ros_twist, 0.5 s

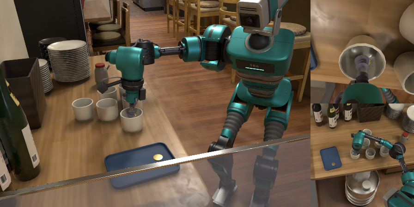R 582 -266 50, 10 -5 -99, -41 -91 0, 0. Camera 1163 194 480, -75 -47 -47, -52 85 -4

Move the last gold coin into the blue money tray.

twist: {linear: {x: -0.001, y: 0.000, z: 0.064}, angular: {x: 0.00, y: 0.00, z: 0.00}}
gripper: {position: 0.000}
